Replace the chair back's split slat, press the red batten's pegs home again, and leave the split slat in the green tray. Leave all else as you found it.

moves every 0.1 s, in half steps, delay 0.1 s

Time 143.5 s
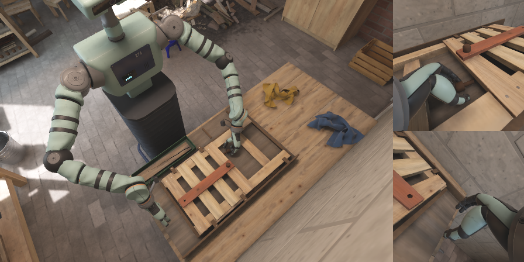C561 R450742284500600500562500422056t512505605i520574606m506574605e367674321 L524765366446582478448488585019t512483604i513439605m505464563e522703463

L506498501487500499500
L506500501487500499500
hold
hold
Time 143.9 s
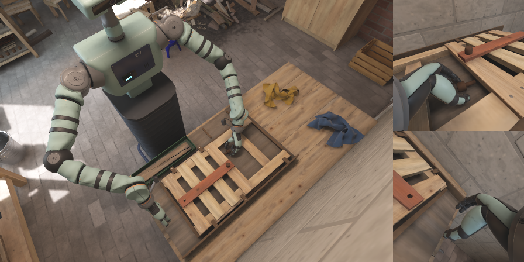C561 R450742284500600500562500422056t512505605i520574606m506574605e367674321 L525766365446579471448496586019t512483604i513439605m505464563e520706465

hold
Lt500495500i500505500
hold
Li500505500
Lt500496500i500505500
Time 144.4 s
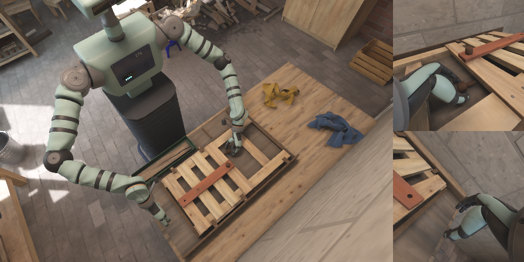C561 R450742284500600500562500422056t512505605i520574606m506574605e367674321 L525766365446579471448496585014t512479604i513443605m505464563e520706465

Li500505500
Lt500497500i500505500
Lt500499500i500503499
Lt501494499i501506498m500500498
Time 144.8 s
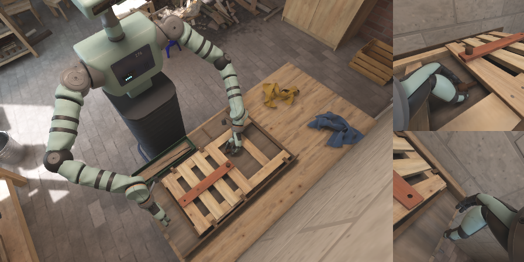C561 R450742284500600500562500422056t512505605i520574606m506574605e367674321 L525766365446579471448496585010t513478604i513446606m505464563e520706465

Lt501490497i502510496m500500497
Lt501489497
Lt501488497i501510497m500500497
Lt501489497m500500497
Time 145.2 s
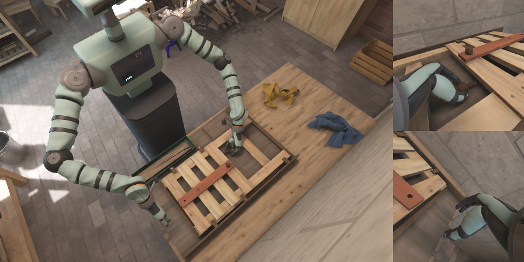C561 R450742284500600500562500422056t512505605i520574606m506574605e367674321 L525766365446579471448496585009t513477604i513448605m505463560e520706465

hold
Lm500500497
hold
hold
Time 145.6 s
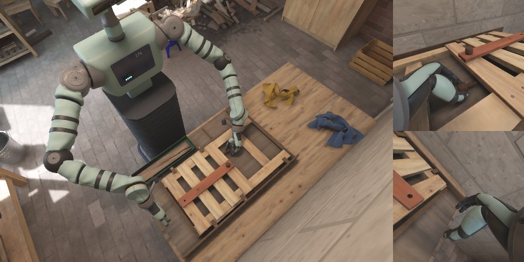C561 R450742284500600500562500422056t512505605i520574606m506574605e367674321 L525766365446579471448496585009t513476604i513447605m505463556e520706465

L502494503m500500498
L506490506
L506478506
L504462507m500499498
L502446506
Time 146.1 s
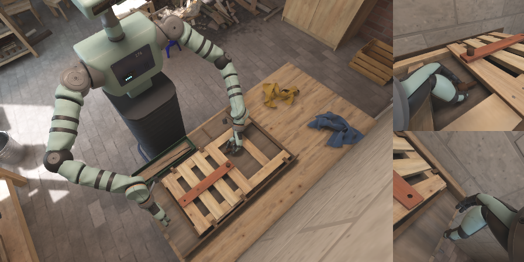C561 R450742284500600500562500422056t512505605i520574606m506574605e367674321 L527762366447579471448496585009t513476604i513447605m505463554e522703467

L499434503
L495430496498502497500e526460507
L489432491497506492500e522464500
L481444482496512486500
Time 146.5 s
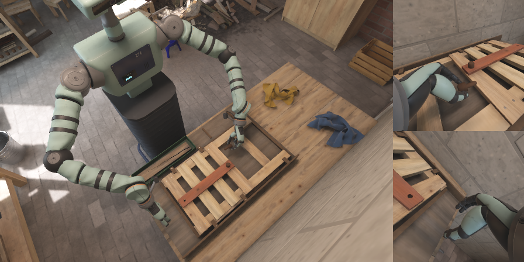C561 R450742284500600500562500422056t512505605i520574606m506574605e367674321 L527749365448580471449498586009t513476604i513447605m505462553e527695469

L473460475495516482500
L468476471494516477500
L467486469493518476500
L467490469494518477500
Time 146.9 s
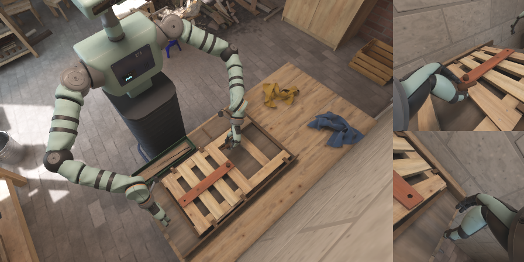C561 R450742284500600500562500422056t512505605i520574606m506574605e367674321 L521742359458587473460509591009t513476604i513447605m505462553e528694464

L467494469494518477500
L467494469492518477500
L468494471493516476500
L468494471493516476500
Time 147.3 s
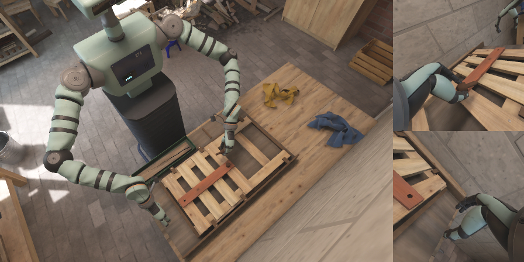C561 R450742284500600500562500422056t512505605i520574606m506574605e367674321 L515741352470592474476519595009t513476604i513447605m505462553e526695458

L468494471493518476500
L468494471493518476500
L468494471494518477500
L468494471493518478500
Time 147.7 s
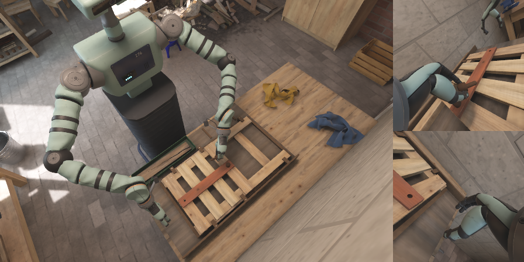C561 R450742284500600500562500422056t512505605i520574606m506574605e367674321 L508741345484595473493527596009t513476604i513447605m505462553e523696451

L468494471492516477500
L468494471493516476500
L468494471493518476500
L468494471493518476500
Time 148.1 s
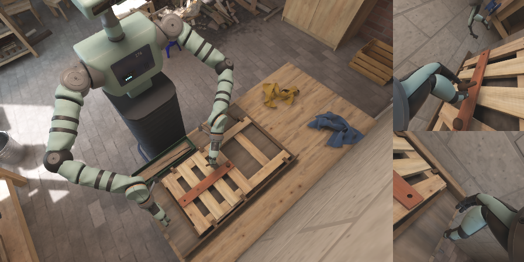C561 R450742284500600500562500422056t512505605i520574606m506574605e367674321 L502740337498595469511531594009t513476604i513447605m505462553e520697444

L469496472494518477500
L469496472494516477500
L468494471493516476500
L469496472493518476500
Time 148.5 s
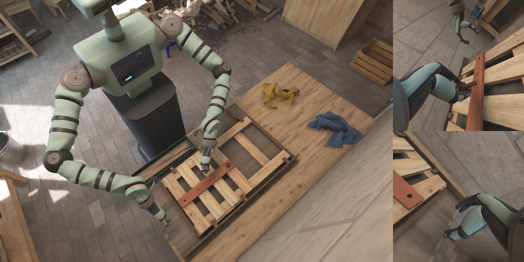C561 R450742284500600500562500422056t512505605i520574606m506574605e367674321 L495740330511593464530531590009t513476604i513447605m505462553e516696436

L469494472492518477500
L469496472494518477500
L469494472494518477500
L469496472493516476500
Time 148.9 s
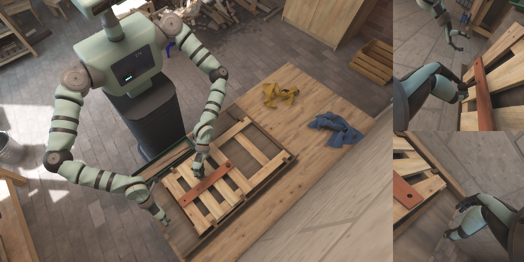C561 R450742284500600500562500422056t512505605i520574606m506574605e367674321 L489739323522588457548528583009t513476604i513447605m505462553e512694429

L469496472493516476500
L471494474493518476500
L471494474493518476500
L471496474494518477500t500490497
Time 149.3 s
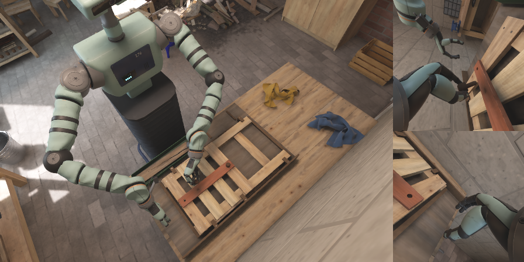C561 R450742284500600500562500422056t512505605i520574606m506574605e367674321 L483739316532580449563522574009t513476604i513447605m505462553e507692421

L471496474494518477500
L471496471492518477500
L469496472492518477500
L471496474494516477500
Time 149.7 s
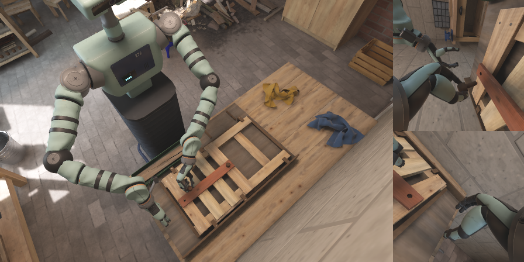C561 R450742283500600500562500422056t512505605i520574606m506574605e367674321 L476739308538571440576513563009t512476604i513447605m505462553e500688414

L472498476494516477500
L477506480495514482500
L483518485496510486500
L491526494497506492500
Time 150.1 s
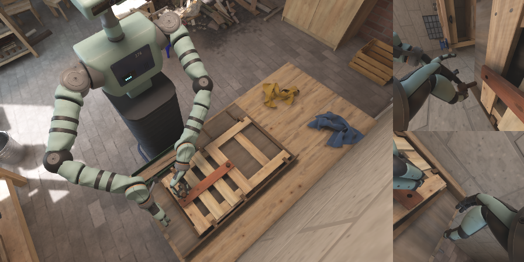C561 R450742283500600500562500422056t512505605i520574606m506574605e367674321 L471740302541562433584502554009t512476604i513447605m505462553e492686408

L496526501499502496500
L498516504
L499504506500500500500
hold
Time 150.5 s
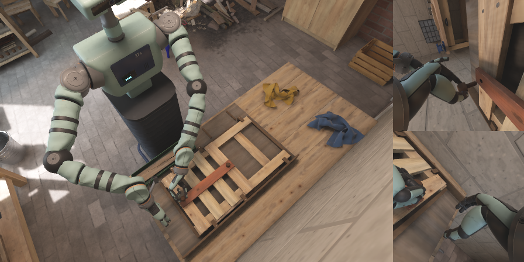C561 R450742284500600500562500422056t512505605i520574606m506574605e367674321 L470745301542560432585500552009t512476604i513447605m505462553e488687407

hold
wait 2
L500496507
hold
hold
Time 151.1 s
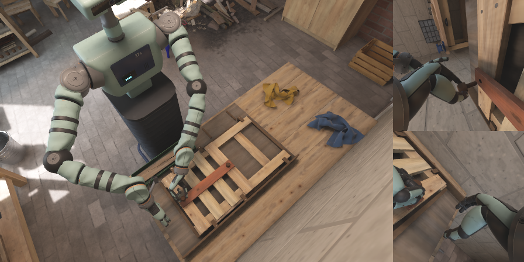C561 R450742283500600500562500422056t512505605i520574606m506574605e367674321 L470745301542561432585500552009t512476604i513447605m505462553e489687407

hold
L499500506
L499506506
L501508504
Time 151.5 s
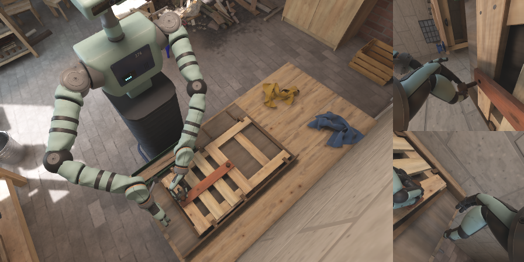C561 R450742284500600500562500422056t512505605i520574606m506574605e367674321 L470746301542561432585500552009t512476604i513447605m505462553e488688407

L501506504
L499506506
L499506506
L498504504
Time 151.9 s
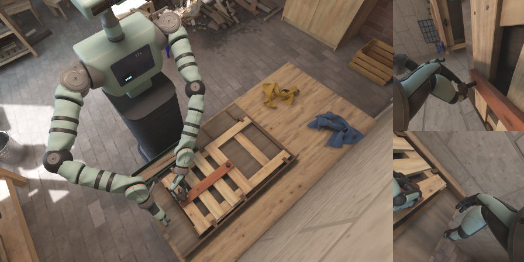C561 R450742284500600500562500422056t512505605i520574606m506574605e367674321 L470748301542561432585500552009t512476604i513447605m505462553e486689407

L501504504
L501504504
L499504506
L499502506
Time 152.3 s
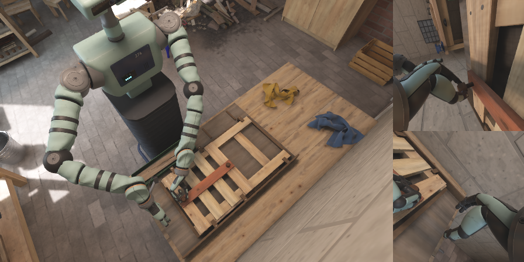C561 R450742284500600500562500422056t512505605i520574606m506574605e367674321 L470750301542561432585500552009t512476604i513447605m505462553e485689406

L501502504
hold
hold
hold
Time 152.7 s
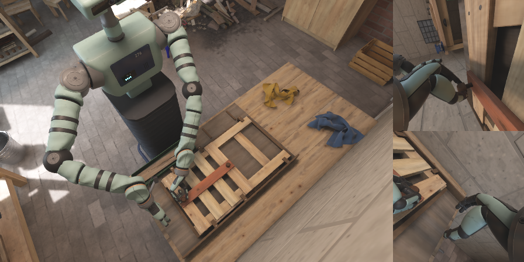C561 R450742284500600500562500422056t512505605i520574606m506574605e367674321 L470751301542560432585500552009t511476604i513447605m505462553e484689406

L501496504t503490498
hold
hold
hold
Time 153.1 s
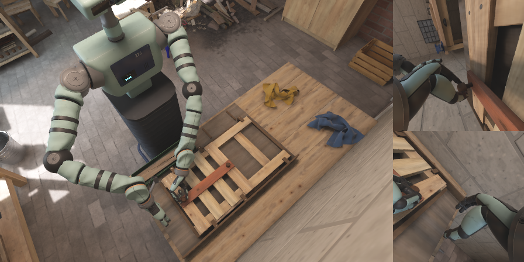C561 R450742284500600500562500422056t512505605i520574606m506574605e367674321 L470750301542561432585500552009t512476604i513447605m505462553e484689406

L499496506
hold
hold
L501496504
hold
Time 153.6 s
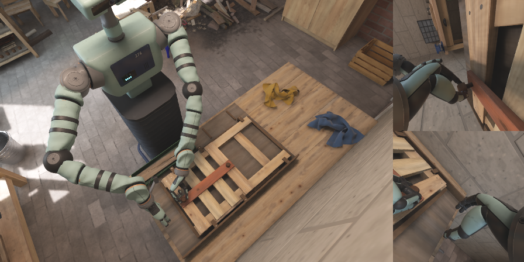C561 R450742284500600500562500422056t512505605i520574606m506574605e367674321 L470750301542561432585500552009t512476604i513447605m505462553e484689406

L499496506
hold
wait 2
Lt502493499i501506499
L500500507t500499500i500501500
